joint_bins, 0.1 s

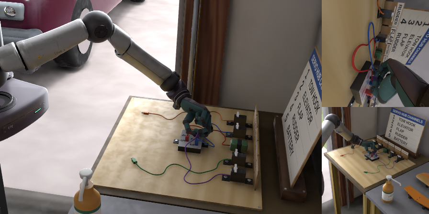R joints -50 72 1 59 100 -67 -123, 611 342 35, 31 -80 -51, 94 34 2, 0, tips 17 35 106, 18 57 109, 6 38 99, -10 41 57, -22 41 52. Torso joints 753. Camera 1027 -842 833, -37 79 -48, 89 45 4

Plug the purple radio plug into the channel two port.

128 129 128 127 128 128 128 0 128 128 128 128 128 128 128 128 128 128 128 128 128 128 128 128
